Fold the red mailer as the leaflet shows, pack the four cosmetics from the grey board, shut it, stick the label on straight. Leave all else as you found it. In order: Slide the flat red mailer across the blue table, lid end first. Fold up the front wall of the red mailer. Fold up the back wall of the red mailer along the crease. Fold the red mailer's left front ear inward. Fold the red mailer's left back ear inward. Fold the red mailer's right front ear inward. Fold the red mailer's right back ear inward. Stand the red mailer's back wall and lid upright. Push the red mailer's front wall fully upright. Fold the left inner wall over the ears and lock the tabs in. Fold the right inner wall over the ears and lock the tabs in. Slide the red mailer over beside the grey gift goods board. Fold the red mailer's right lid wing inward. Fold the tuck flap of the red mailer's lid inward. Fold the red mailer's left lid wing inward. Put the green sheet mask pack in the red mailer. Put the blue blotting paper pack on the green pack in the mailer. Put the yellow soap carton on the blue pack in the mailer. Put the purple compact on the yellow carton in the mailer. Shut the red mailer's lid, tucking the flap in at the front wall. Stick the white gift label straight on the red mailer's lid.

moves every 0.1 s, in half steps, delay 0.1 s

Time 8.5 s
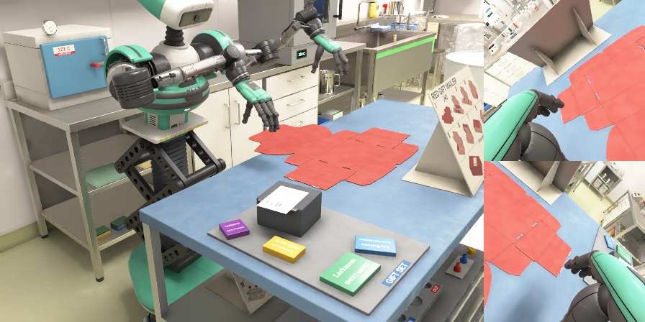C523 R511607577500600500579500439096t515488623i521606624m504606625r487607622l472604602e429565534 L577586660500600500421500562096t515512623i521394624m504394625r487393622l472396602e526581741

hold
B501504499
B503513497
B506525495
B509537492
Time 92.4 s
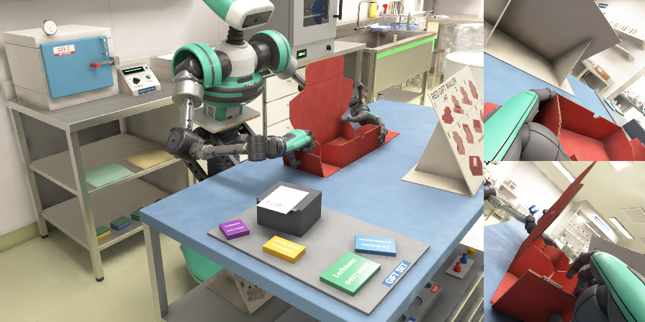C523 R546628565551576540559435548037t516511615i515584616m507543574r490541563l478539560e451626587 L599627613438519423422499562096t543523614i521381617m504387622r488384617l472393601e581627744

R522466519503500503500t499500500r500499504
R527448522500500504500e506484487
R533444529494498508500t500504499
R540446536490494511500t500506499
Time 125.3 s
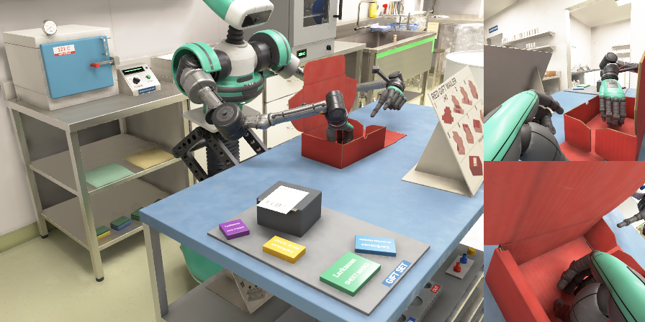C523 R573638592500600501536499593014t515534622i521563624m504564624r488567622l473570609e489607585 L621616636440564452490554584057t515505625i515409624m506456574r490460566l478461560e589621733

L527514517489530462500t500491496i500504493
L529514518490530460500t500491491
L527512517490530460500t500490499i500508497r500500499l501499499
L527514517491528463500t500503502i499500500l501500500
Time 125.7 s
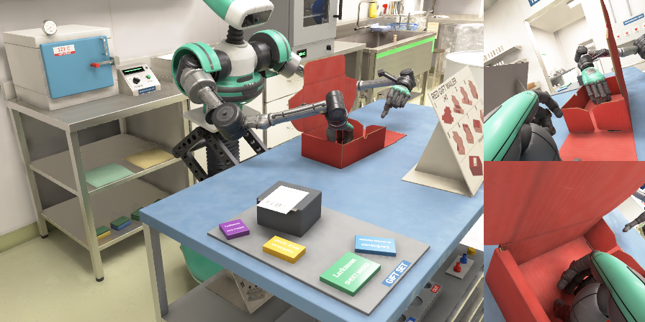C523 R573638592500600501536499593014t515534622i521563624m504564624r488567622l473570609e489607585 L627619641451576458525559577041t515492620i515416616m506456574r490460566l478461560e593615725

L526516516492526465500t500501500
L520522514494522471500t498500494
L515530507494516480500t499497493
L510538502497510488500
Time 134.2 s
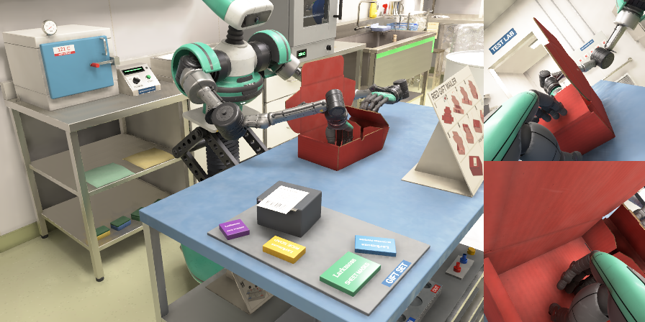C523 R572638591499600499536502593022t518527624i521563624m505566625r488567622l473570609e489607584 L607621632448571453553570548055t516481625i520412627m504409625r488406622l472405607e589622719

Rt497503500 L465500462503502499500t499518499i501498498m500501500r500504500
L472504470503502497500t499522501i501498498m500502500r500508500l501507502
Rt497504500i500503501 L479508473508500493500t499524502i501493499m500497501r500504500l500503501
L481508474512500488500t499506500i500501499m500504500r500505500l500505501
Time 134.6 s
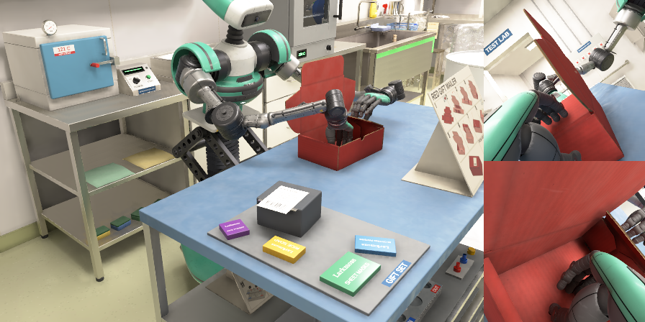C523 R572638591499600499536502593022t518527624i521563624m505566625r488567622l473570609e489606585 L599620625448572455554569548057t515487624i521415625m504414625r488413622l473411609e588623715

L484510477518500489500i500502500l500502500
L490510480524500491500t500499500m500504500
Rt497503500 L493512481525502494500m500503501r500501500
L495510482525502494500t500497500i500503501m500500501r500503500l500502500
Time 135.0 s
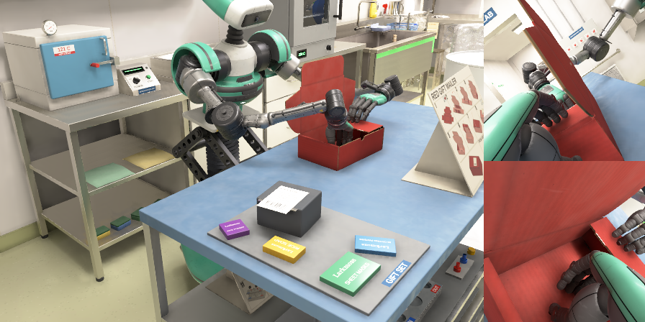C523 R572638591499600499536502593022t518527624i521563624m505566625r488567622l473570609e489606585 L595622621454582466560557556058t515490624i521417625m504417625r488416622l473414609e589621713

Rt497502500 L494508484527502495500t500494500i500504500m500501500r500506500l500506500
L493504486528504496500t500492500i500504500
L496504485529504494500r500501500
L496504485528504496500t500501500i500499500m500502500l500498500
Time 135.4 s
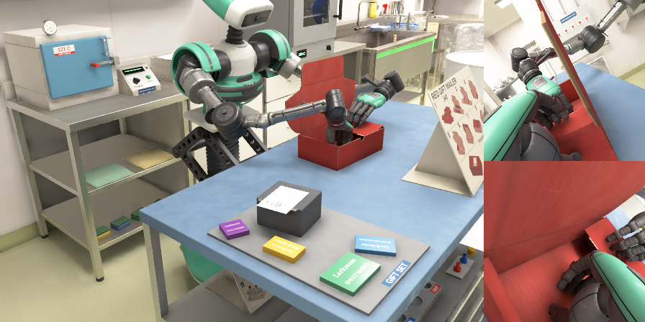C523 R572638591499600499536502593022t518527624i521563624m505566625r488567622l473570609e489606585 L593623619457589484563543565051t515485624i521421625m504418625r488420622l473420609e591616708

L496502489519502498500t500502500i500499500
L501502494r500499500
hold
Rt497503500 Lt501498500
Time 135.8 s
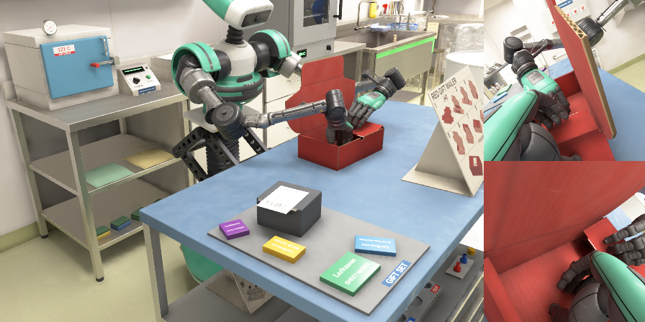C523 R572638591499600499536502593022t518527624i521563624m505566625r488567622l473570609e489606585 L593622619459591494565534568054t514489624i521420625m504419625r488419621l473417609e592612704

hold
Lt502497500m500501500
L503506495r500501500
L503508495t502496499
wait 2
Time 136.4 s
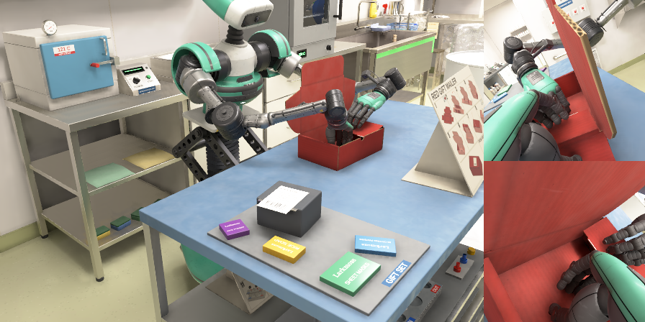C523 R572638591499600499536502593022t518527624i521563624m505566625r488567622l473570609e489606584 L592623619459591494565534568054t515489624i521420625m504419625r488419621l473417609e592612704

Lt501496500
hold
L503506495504502500500l500504500
L503510495513504495500t500491500i500504500m500502500l500505500
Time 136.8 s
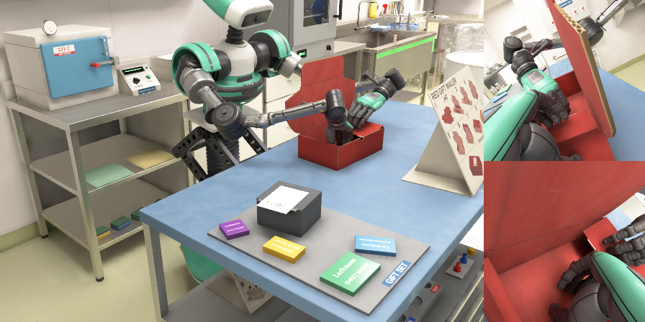C523 R572638591499600499536502593022t518527624i521563624m505566625r488567622l473570609e489606584 L593623619459591494565534568053t515488624i521420625m504419625r488419621l473417609e592612704

L501514494519506491500r500501500l500505500
L502514492521506492500
L503518495521506492500m500502500r500502500
L501522498521506492500t500493500i500501500
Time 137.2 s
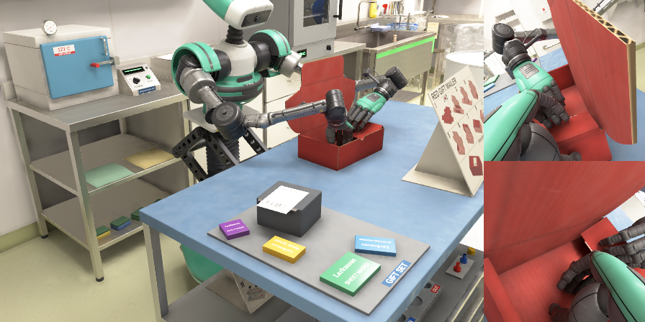C523 R572638591499600499536502593022t518527624i521563624m505566625r488567622l473570609e489606584 L593624619464593508569521569048t515485624i521424625m504421625r488419621l473423609e592609700

L502524501518504495500t500491500i500503500m500504500r500502500l500502500
L504522502513504495500t501490499i500504500r500502500l500503500
L505522503511504496500t501490498i500505499m500505499r500503500l500503500
L504520502510504498500t501489498i500506499m500505499r500503500l500504500
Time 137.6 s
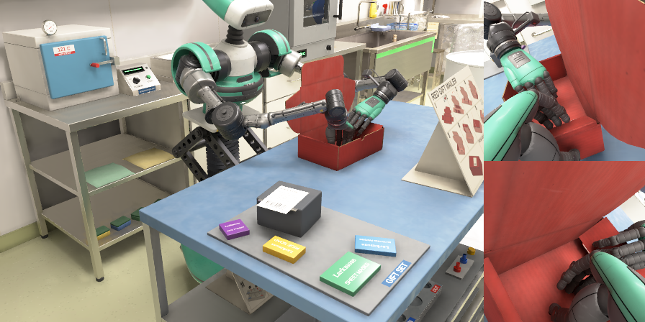C523 R572638591499600499536502593022t518527624i521563624m505566625r488567622l473570609e489606584 L593628620468593519572511569041t515481624i521426625m504423625r488421621l473424609e592606696

L504520502510504498500t500489498i500505499m500506499r500502500l500504500
L505520503509504495500t500489499i500505500r500502500
L505518503507504494500t500488498i499505500m500505500r500502500l500503500
L505516503506502496500t500488497i499506499m500505499l500503500
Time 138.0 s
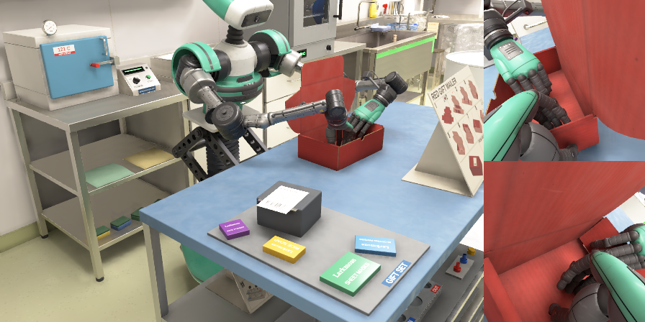C523 R572638591499600499536502593022t518527624i521563624m505566625r488567622l473570609e489606584 L593631621471592525574504567029t516474623i521432624m504429624r488424621l472429609e592606695

L507516503506500501500t500487497i500507498m500506499r500502500l500504500
L508514506t500487497i500508498m500506499r500502500
L506514505t500487497i500508498m500506499r500502500
L505512503504502502500t500487497i500509498m500506499r500503500
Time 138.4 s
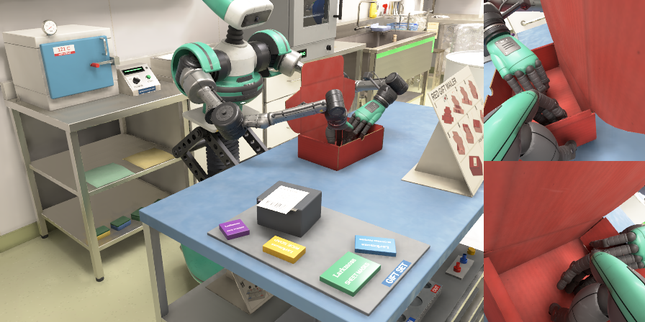C523 R572638591499600499536501593022t518527624i521563624m505566625r488567622l473570609e489606585 L594632623473592528575502567020t516468622i521434624m504432624r488426621l472431609e592605694

L505510503508500506500t500487496i500510498m500507499l501503500
L505510504511500510500t500486496i500511497r500503500
L503510503515500511500t501485495i500512496m501508498r500503499
L503512503516500512500t502484495i500512496l500503499
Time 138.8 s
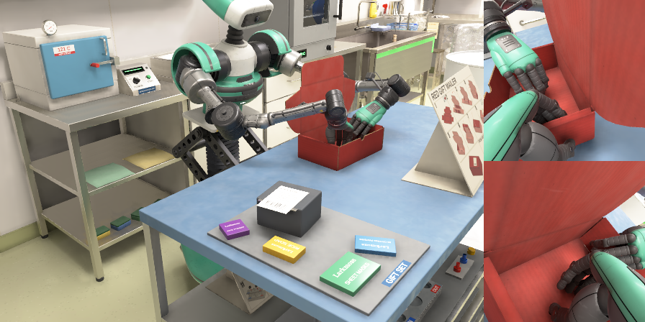C523 R572638591499600499536501593022t518527624i521563624m505566625r488567622l473570609e489606584 L594632623469589533575502566016t515466622i521436624m503434624r488430621l472433610e591604693

L503514503515500511500t503482494i499512496m501507498r500503500
L505518503t504480493i499512497m500507498r500502500
Lt506478492i499512497
Lt506477491i500513496m500506498r500503500
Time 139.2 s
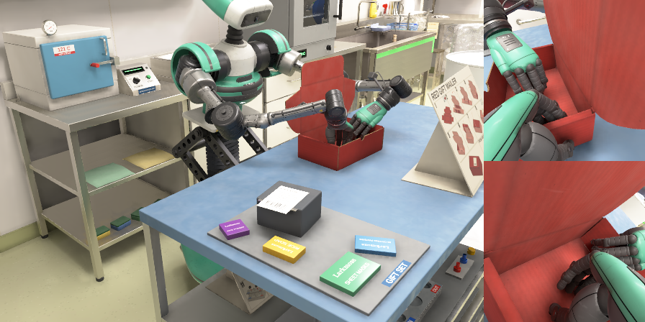C523 R572638591499600499536501593022t518527624i521563624m504566625r488567622l473570609e489606585 L594631623468587536576501565013t513466622i520439624m504437624r488433621l472436609e590602690

Lt506475490i500514495m500507498
Lt506474490
Lt506473489i499515495m500507498r500503499
Lt506472488i499515494m501508498
